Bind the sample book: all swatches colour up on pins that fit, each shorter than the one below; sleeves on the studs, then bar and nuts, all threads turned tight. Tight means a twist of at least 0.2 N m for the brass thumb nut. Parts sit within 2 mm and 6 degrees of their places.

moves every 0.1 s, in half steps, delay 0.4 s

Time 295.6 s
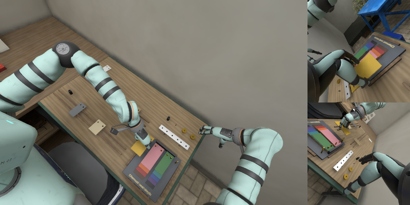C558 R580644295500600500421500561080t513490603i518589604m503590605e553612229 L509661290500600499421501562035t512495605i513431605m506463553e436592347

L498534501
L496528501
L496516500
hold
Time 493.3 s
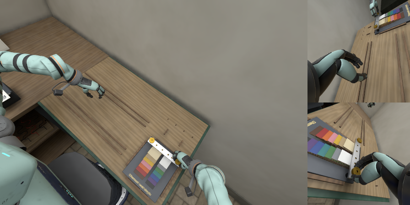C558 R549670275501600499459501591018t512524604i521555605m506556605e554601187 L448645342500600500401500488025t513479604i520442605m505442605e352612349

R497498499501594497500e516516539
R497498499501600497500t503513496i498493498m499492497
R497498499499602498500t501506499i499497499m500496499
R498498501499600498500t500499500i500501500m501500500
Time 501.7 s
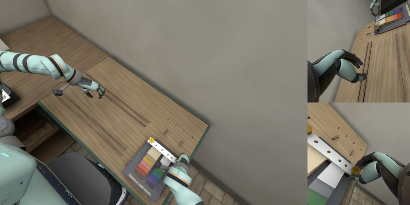C558 R548670274499600500576501565018t513526604i520558604m505555605e556601192 L448645342500600500401500488025t513479604i520442605m505442605e352612349

R499498498500418500500t502499500m500503500
R501498497500400500500i500501500
R501498497502396499500i500498500m500502500
R501496497503400501500t500497500m500502500
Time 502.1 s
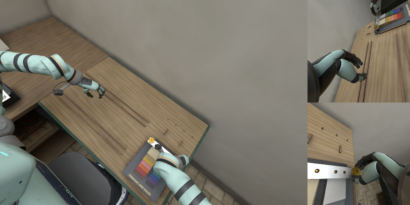C558 R548670275499600500596501527023t511523604i520560605m505557605e558603204 L448645342500600500401500488025t513479604i520442605m505442605e352612348

R499496498501406502500i500499500m500501500
R499496498503412501500t500497500
R502496499503418501500t500498500
R502496499503418501500
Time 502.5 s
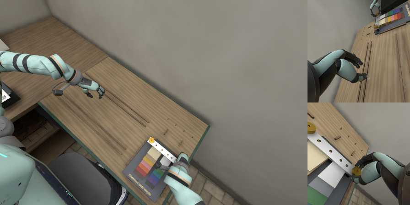C558 R548671274500600499557501582026t513522604i520561605m505560605e555600189 L448645342500600500401500488025t513479604i520442605m505442605e352612348

R499496496501410502500i501494500
R494496496501400502500i501492500
R490496496501394502500i503488499e523530558
R486496493499392503500t500503500i505502500m500497500
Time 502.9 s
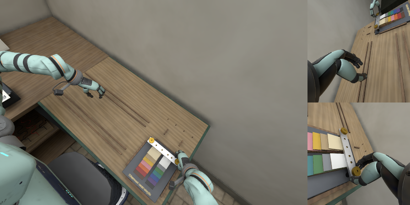C558 R549670274500600499494501600031t513519604i519565605m505561605e553597184 L448645342500600500401500488025t513479604i520442605m505442605e352612348

R495496498500394500500t500504500i501511500m500495500
R499498503500404500500i500513500
R499500503498442501500t500503500m501500500
R500498500t500499500i500499500m500499500
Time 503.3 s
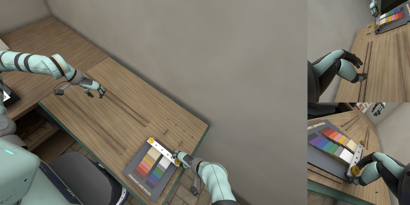C558 R549670275500600500430500571030t513518604i519562605m505561605e556602192 L448645342500600500401500488025t513479604i520442605m505442605e352612348

Rt500504499i500495500m500497499
Rt501508498i500492500m499495498
Rt501510498m500494498
Rt501505499i500498500m500496499
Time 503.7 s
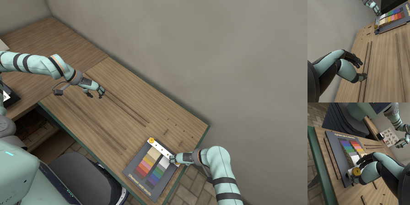C558 R549670275499600501401499515031t513522604i520573605m505558605e559608205 L448645342500600500401500488025t513479604i520442605m505442605e352612349

R497498499500498500500t500506499i500498500m500494499
hold
Rt500507498m500493498
Rt500509498i500498500m500493498
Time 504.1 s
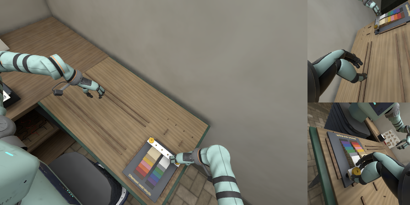C558 R549670275500600500401500514025t513524604i520566605m505558605e559608206 L448645342500600500401500488025t513479604i520442605m505442605e352612349

R499498498i500498500
Rt500510498
Rt500510497i500498499m500492497
R497498499500528500500t500511497i500498499m500491497
R497498497500572500500i500498499e492480449
R496498495500598500500t501513496i500498500
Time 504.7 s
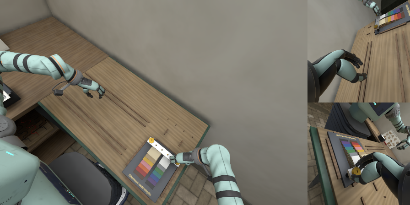C558 R549670275500600500401500513023t513525604i520563605m505557606e559608206 L448645342500600500401500488025t513479604i520442605m505442605e352612349

R496496495500604500500t503515495i500498500m499491497
R497498497502604499500t504517495i500497500m499490497
R497498497501602497500t504517494m499489496
R495498498500594500500t503517494i499497499m500488496
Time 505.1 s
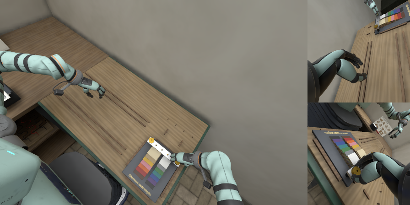C558 R549670275500600499411500546021t511525604i520561604m506556605e558605200 L448645342500600500401500488025t513479604i520442605m505442605e352612349

R494498500503586501500
R494498500503580501500
R494498500501582502500
R494498502500588500500
